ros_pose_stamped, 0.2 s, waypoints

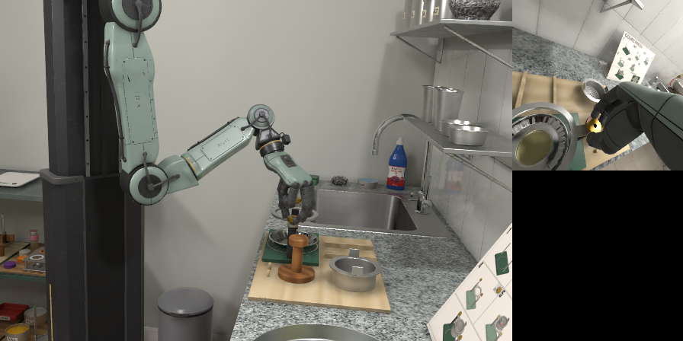R 267 368 1053, -2 1 -100, 100 8 -2, 27, tips 19 33 149, 31 80 149, 8 78 150, -13 51 68. Base. Camera 1224 -584 1466, -74 63 -22, 64 77 5
pose: {position: {x: 0.2668, y: 0.3677, z: 1.0531}, orientation: {x: -0.680, y: -0.734, z: 0.004, w: 0.009}}
gripper: {position: 0.0272}
thumb: {thumb_x: 0.0195, thumb_y: 0.0327, thumb_z: 0.1487}
index: {index_x: 0.0311, index_y: 0.0796, index_z: 0.1495}
middle: {middle_x: 0.0080, middle_y: 0.0785, middle_z: 0.1498}
ring: {ring_x: -0.0135, ring_y: 0.0514, ring_z: 0.0675}
base: {forward: 0.0000, left: 0.0000, turn_left: 0.000}

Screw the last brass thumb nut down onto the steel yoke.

pose: {position: {x: 0.2676, y: 0.3667, z: 1.0530}, orientation: {x: -0.553, y: -0.833, z: -0.002, w: 0.013}}
gripper: {position: 0.0312}
thumb: {thumb_x: 0.0195, thumb_y: 0.0297, thumb_z: 0.1487}
index: {index_x: 0.0311, index_y: 0.0826, index_z: 0.1495}
middle: {middle_x: 0.0080, middle_y: 0.0815, middle_z: 0.1498}
ring: {ring_x: -0.0134, ring_y: 0.0506, ring_z: 0.0682}
base: {forward: 0.0008, left: 0.0000, turn_left: -0.001}
